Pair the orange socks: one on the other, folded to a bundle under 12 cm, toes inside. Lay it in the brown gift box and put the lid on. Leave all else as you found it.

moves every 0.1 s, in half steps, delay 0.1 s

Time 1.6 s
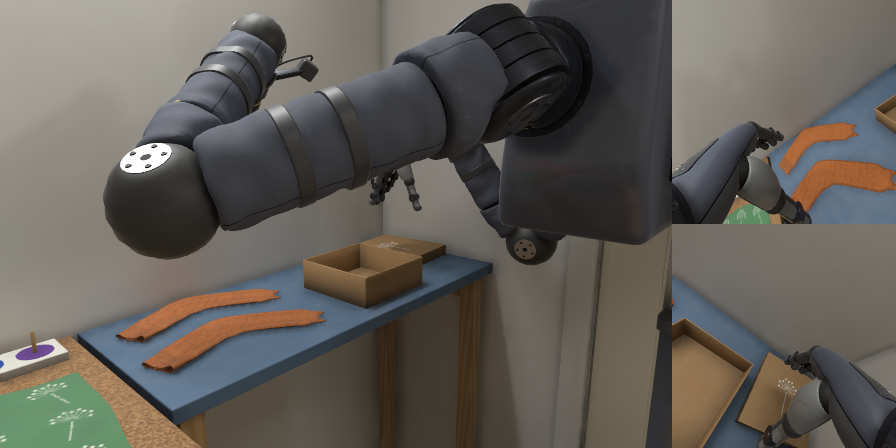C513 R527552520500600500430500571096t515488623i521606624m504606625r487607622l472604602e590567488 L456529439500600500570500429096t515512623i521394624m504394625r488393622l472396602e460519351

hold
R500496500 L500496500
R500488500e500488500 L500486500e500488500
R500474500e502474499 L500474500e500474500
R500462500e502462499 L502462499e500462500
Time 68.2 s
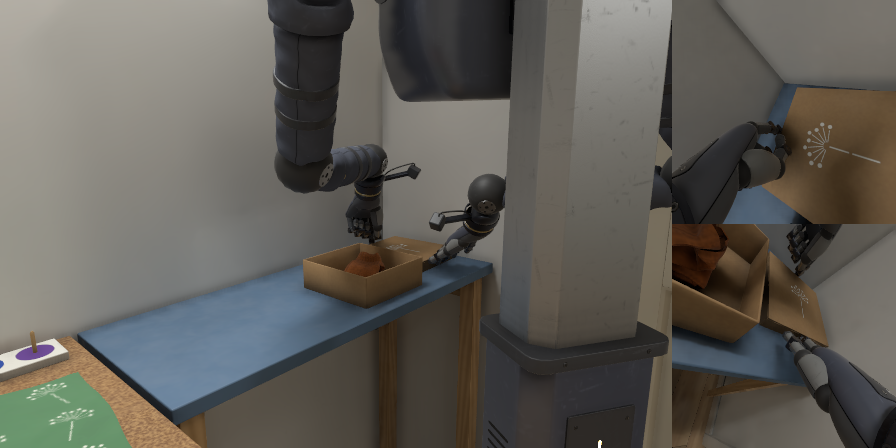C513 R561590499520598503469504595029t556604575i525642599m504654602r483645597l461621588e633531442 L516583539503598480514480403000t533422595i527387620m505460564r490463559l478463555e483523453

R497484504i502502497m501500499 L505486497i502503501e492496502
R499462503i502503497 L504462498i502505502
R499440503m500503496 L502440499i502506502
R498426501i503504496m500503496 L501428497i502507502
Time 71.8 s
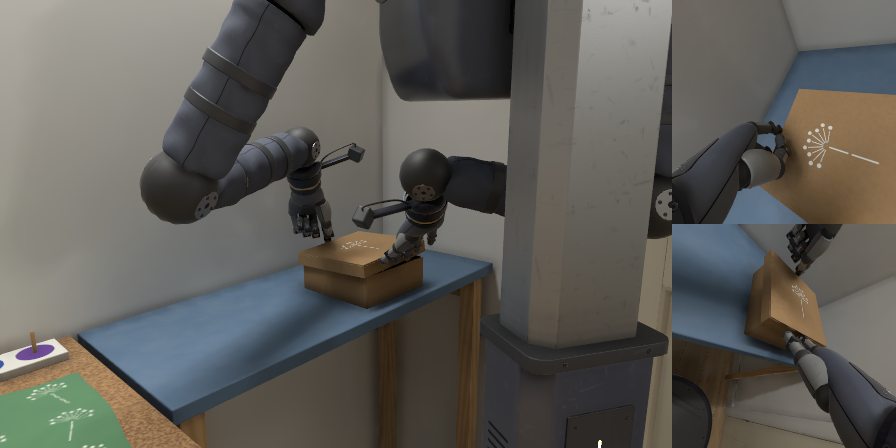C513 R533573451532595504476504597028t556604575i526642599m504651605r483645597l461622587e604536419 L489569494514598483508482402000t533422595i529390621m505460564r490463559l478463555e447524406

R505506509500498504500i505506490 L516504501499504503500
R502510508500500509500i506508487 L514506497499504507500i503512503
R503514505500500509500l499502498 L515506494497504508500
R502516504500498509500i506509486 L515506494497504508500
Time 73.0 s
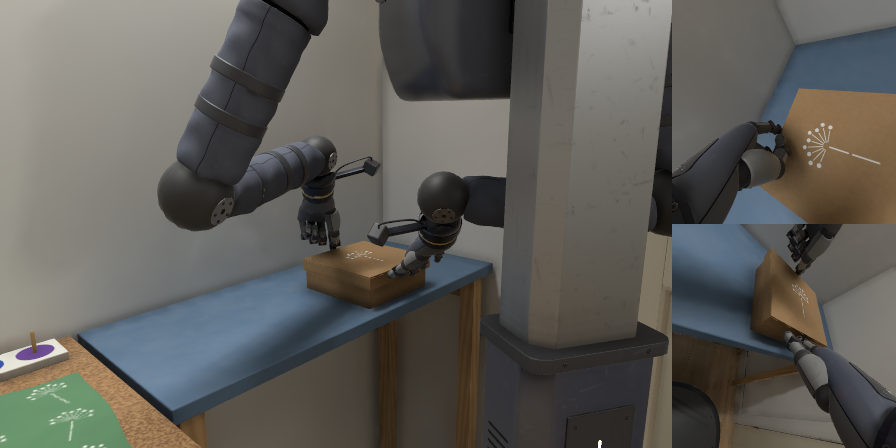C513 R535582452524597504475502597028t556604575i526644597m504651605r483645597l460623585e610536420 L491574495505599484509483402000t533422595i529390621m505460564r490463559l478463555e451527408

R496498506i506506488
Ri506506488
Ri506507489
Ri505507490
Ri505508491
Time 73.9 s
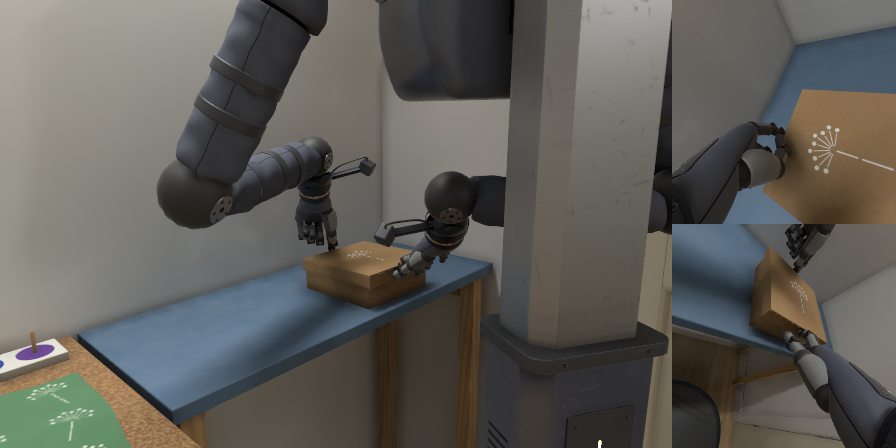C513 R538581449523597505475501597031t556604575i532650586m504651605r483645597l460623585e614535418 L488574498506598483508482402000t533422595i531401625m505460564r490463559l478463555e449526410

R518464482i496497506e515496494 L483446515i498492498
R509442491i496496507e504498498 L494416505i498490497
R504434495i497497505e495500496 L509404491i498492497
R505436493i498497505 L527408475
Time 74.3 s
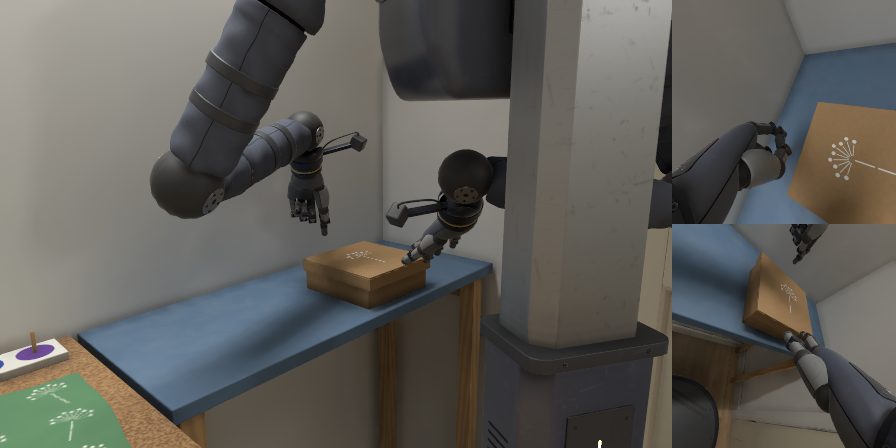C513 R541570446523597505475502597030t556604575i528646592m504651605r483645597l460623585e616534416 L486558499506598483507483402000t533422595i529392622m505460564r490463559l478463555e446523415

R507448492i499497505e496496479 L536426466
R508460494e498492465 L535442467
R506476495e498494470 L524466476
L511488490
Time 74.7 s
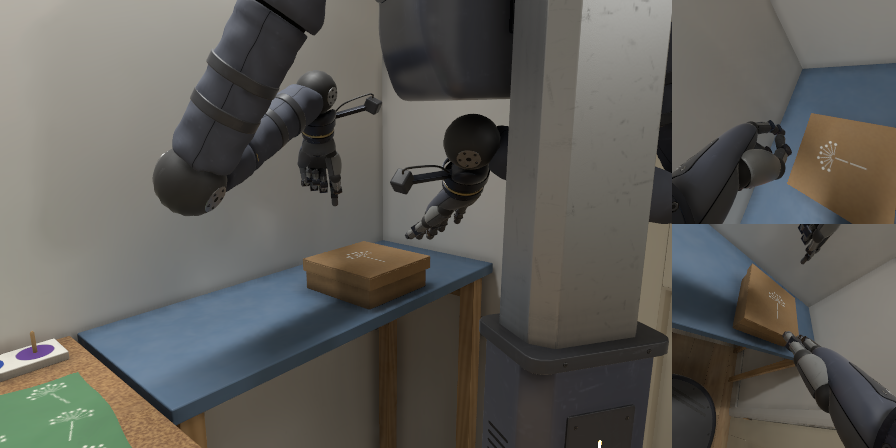C513 R542561444523597504475502597028t556604575i527644597m504651605r483645597l460623585e615533411 L493545492506598483507483402000t533422595i529390621m505460564r490463559l478463555e447524417

hold
hold
hold
hold
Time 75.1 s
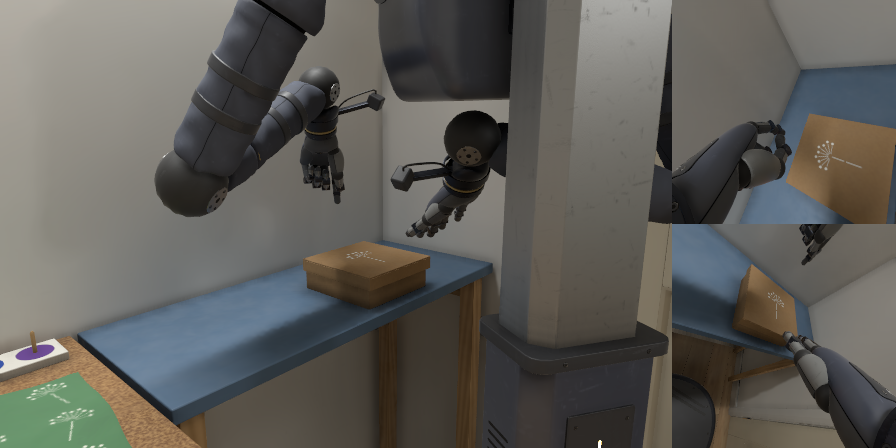C513 R542561445524597504475502597028t556604575i527644597m504651605r483645597l460623585e615533411 L493545492506598483507482402000t533422595i529390621m505460564r490463559l478463555e447524417

hold
hold
hold
hold
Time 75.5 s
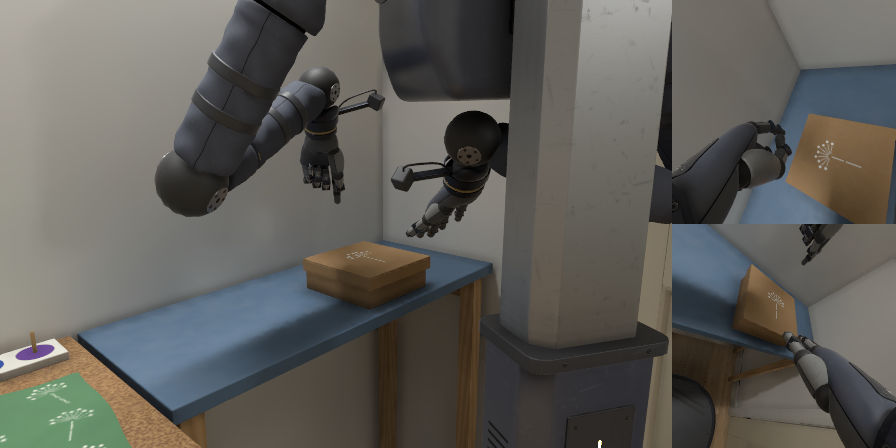C513 R542561444524597504475502597028t556604575i527644597m504651605r483645597l460623585e615533411 L493545492506598483507482402000t533422595i529390621m505460564r490463559l478463555e447524417

hold
hold
hold
hold
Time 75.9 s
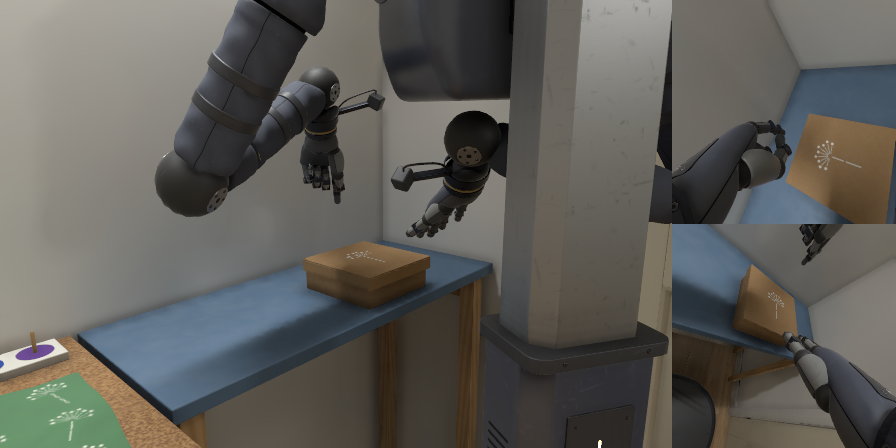C513 R542561444524597504475502597028t556604575i527644597m504651605r483645597l460623585e615533411 L493545492506598483507482402000t533422595i529390621m505460564r490463559l478463555e447524417

done
